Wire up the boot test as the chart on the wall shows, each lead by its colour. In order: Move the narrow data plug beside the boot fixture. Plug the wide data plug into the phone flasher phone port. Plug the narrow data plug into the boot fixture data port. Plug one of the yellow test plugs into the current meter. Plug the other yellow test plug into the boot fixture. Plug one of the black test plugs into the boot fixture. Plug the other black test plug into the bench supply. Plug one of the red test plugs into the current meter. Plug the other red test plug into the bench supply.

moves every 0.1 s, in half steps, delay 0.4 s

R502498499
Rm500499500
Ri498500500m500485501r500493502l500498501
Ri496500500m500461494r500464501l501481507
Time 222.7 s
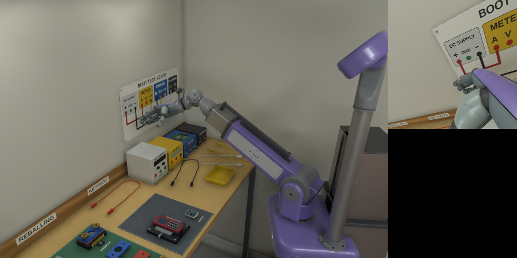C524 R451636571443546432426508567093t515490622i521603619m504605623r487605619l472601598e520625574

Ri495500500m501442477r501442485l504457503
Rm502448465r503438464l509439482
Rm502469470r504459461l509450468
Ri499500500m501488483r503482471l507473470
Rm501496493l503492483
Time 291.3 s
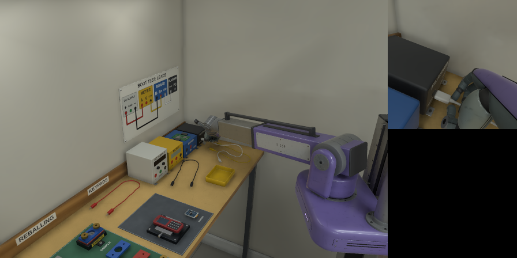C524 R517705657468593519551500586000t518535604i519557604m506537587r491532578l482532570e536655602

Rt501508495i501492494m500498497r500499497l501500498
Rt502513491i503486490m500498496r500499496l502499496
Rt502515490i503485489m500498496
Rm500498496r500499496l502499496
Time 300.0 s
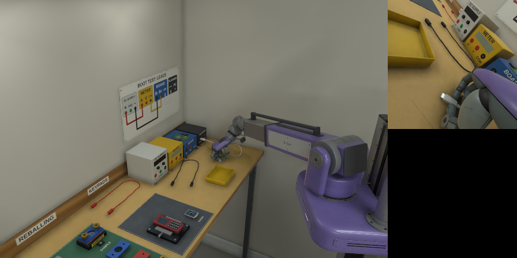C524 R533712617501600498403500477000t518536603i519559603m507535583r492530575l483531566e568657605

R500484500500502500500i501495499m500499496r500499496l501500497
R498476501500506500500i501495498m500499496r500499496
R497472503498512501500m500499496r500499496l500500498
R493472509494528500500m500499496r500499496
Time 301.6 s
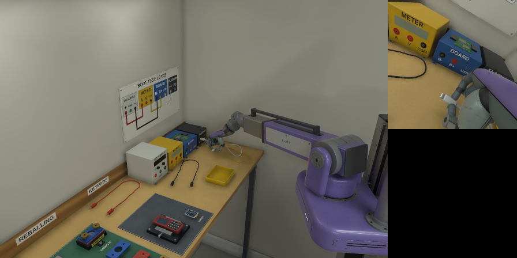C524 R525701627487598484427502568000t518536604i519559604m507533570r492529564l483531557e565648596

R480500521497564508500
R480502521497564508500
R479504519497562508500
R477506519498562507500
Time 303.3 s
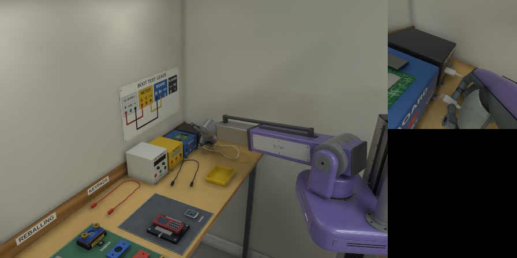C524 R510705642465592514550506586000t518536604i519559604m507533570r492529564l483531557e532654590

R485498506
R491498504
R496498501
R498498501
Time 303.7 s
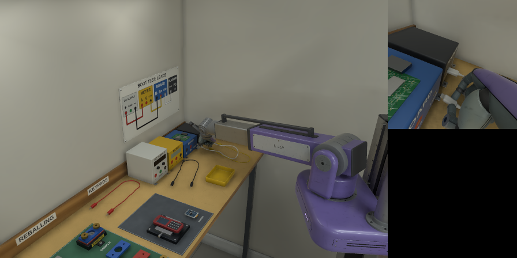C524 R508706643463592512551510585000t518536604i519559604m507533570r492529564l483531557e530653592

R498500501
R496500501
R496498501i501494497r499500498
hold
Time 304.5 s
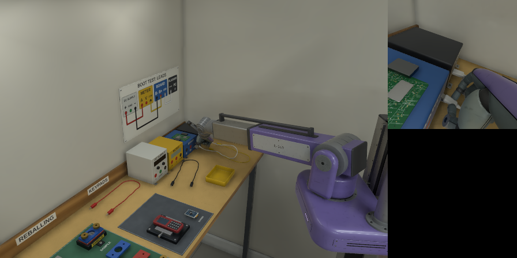C524 R506706644463592511551510585000t517536604i519559604m507533570r492529564l483531556e528653594

hold
R498496501499500498500
R497494499492500490500
R497492499486500480500
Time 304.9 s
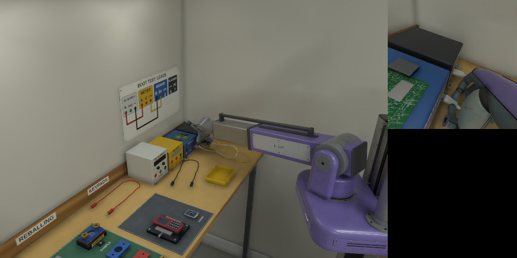C524 R505706644463592511551510585000t517536604i519559604m507533570r492529564l483531556e528653594

R498490501482500475500
R498490501481500473500
R497490499480498471500
R497490499481498473500
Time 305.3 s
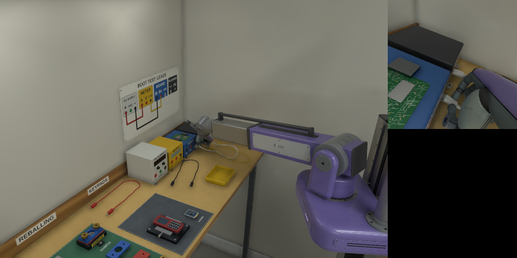C524 R506705644469595507552511585000t517536604i519559604m507533570r492529564l483531556e525651596

R497492499489498483500
R497496499495500493500
hold
R498498501
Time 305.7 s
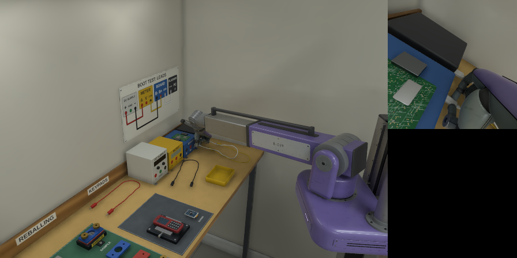C524 R506704644487599493554512583000t517536604i519559604m507533570r492529564l483531556e517647603

Rt501503498i502493495m500500501r500500499
R496500500t501507496i502490493r500501499l501500502
Rt501510495i502488492
R494502500t502511495i502487492r500500499l501500501
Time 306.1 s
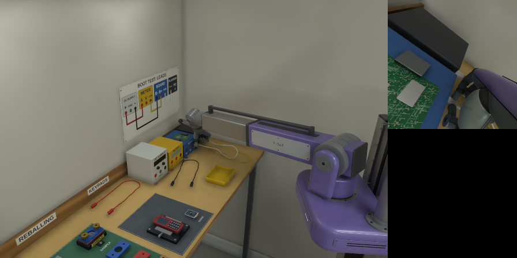C524 R506703644490599491554513583000t517536604i519559604m507533570r492529564l483531556e515647604

R493500503m500500499
R494500500t503511494
Rt503512493
hold
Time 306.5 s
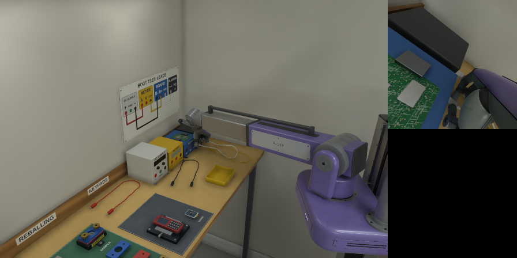C524 R506704644490599491554513583000t516537604i522557603m507533571r492529565l483531557e515647604

Rt503512492i501490494
Rt503515489i501488492
R495500498t505521484i503484488m500500501
R493500498t504522482i504484488
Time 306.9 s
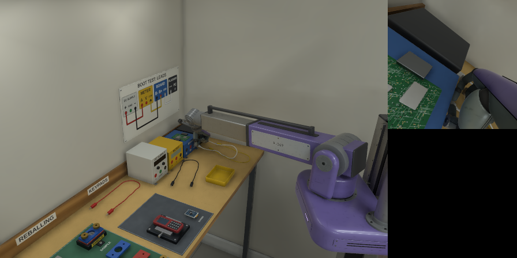C524 R506704644490599491554513583000t516536605i521556602m507533570r492529564l483531557e515647604

R492498501t504524481i504482487
R492498501m500500499
R492498501m500500499
R491498499
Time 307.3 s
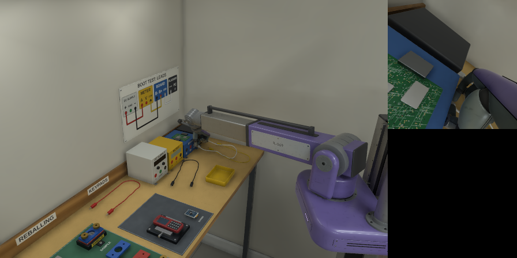C524 R505704644490599491554513583000t517537606i519556602m507533570r492529564l483531557e514648604

R490498502
hold
R492498501
Rt506523479
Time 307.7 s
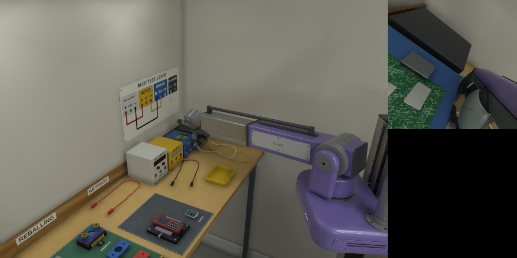C524 R505704644490599491554513583000t516538606i519556603m507533570r492529564l483531557e514648605

hold
hold
R501498497504498500500t506519483i503485490
R510496494507496502500t506516487i503489493
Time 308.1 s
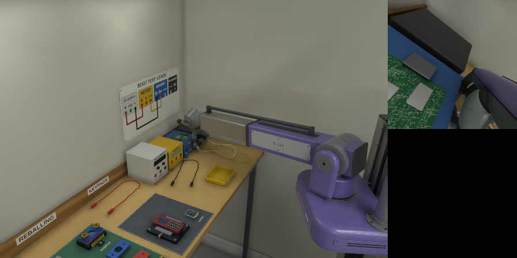C524 R504704645490599491554513583000t515538606i519556603m507533570r492529564l483531557e513648605

R520494490512492504500t505513488i502491495
R524492491516490509500t501505497r500500498l501500500
R526486490520486514500t501504498
R526482490522482517500t500504499
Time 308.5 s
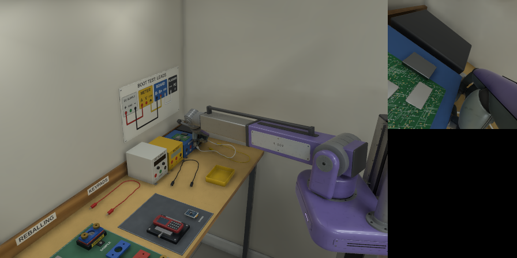C524 R505704644490599493553511584000t517543601i520553602m507533570r492529564l483531557e515648603

R520484490518484514500i500496498
R512490493512488510500t501504498r499500499l500500501
R506496498t501504498
Rt501502499i499498499r499500498l500501500
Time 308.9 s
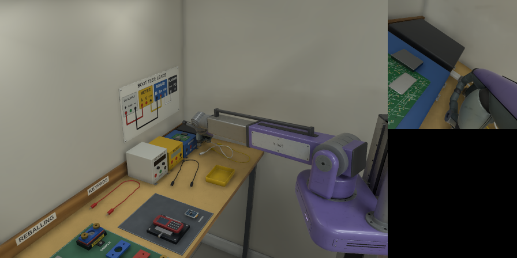C524 R510702643481598505544504590000t517542602i521552601m507533570r493529564l483531556e526648594

Rt501500500i499500499m500500502r500501500l501500502
R501498497500494500500t500499501i499500500m500500504r500501501l500500502
R503498497499484498500t500495501i499505501m500501508r500501505l500501505
R507496495499470496500t500490502i499511503m499503510r499500505l500500508
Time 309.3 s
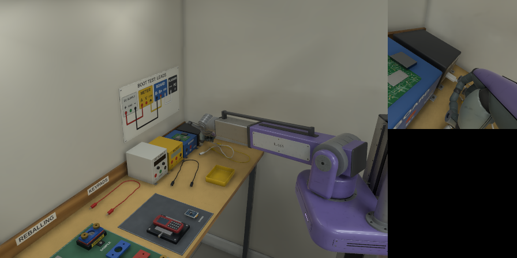C524 R511701642477597509539500592000t517542603i521552602m507533570r492529564l483531556e531649591

R508496493500454494500t500488502i498513503m499504510r499501510l500501512
R510496492499442492500i498509502m499503509
R512498491499438492500t500496499m500501506r500502506
R510496492502438493500m500500504r500501503
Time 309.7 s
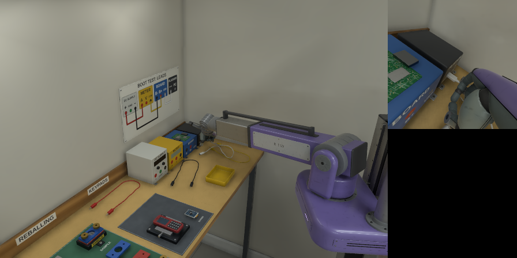C524 R512701642477597506528500596000t517537604i520557603m507533577r492530568l482531560e534648591

R510496492502436493500t500500499l500501502
R510496492503438492500
R510496492503438492500
R508496493504446494500
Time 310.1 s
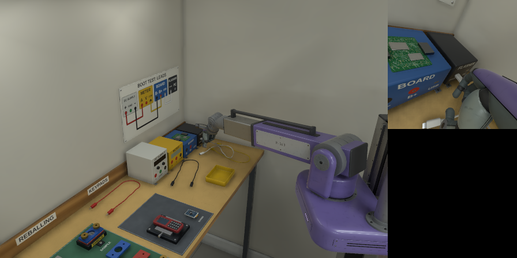C524 R514700640483598497485500599007t517529604i518566605m506536586r491531577l482531569e544647594

R507498495503458497500
R505498496501474497500
hold
hold
